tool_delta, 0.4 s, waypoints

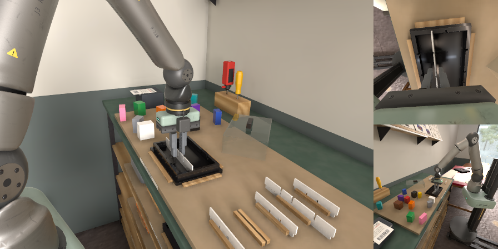R -20 348 625, 0 100 -1, 90 0 43, 15. Base. Camera 401, 1 39 92, 100 -1 0

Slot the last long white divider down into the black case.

R497501484499501500507 B500500500
